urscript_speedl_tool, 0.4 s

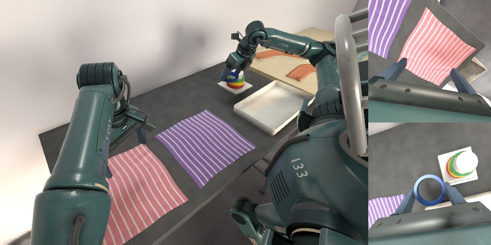R 201 415 758, -21 93 29, 81 0 59, 72. L -145 382 298, 0 100 0, -53 0 -85, 110. Base. Camera 540, 0 68 74, 100 0 0

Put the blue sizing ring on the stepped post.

speedl(in_tool([0.095, 0.205, 0.029, -0.17, -0.01, 0.42]), a=5) # right
rq_move(112) # right
speedl(in_tool([0.000, 0.000, 0.000, 0.00, 0.00, 0.00]), a=5) # left
rq_move(0) # left
set_base([0.000, 0.000, 0.000])
